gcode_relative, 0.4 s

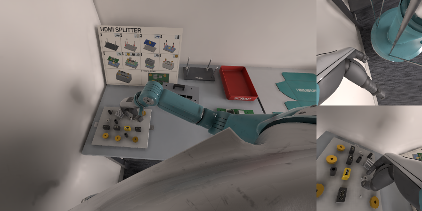R 424 -32 886, -9 12 -99, 81 59 0, 12, tips 15 28 125, 15 66 125, 7 43 74. L -22 257 596, -71 0 -70, -70 3 71, 96, tips 15 12 123, 21 -106 124, 4 -106 125. Base. Head -26 57. Camera 106 -30 1430, 49 -23 -84, -43 -90 0

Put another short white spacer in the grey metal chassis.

T1 G91 G1 X0.0 Y0.1 Z-9.2 A0.0 B0.0 C0.0 S10.3
T1 M100 (thumb) 0.0 2.9 0.0
T1 M100 (index) 0.2 -2.7 0.2
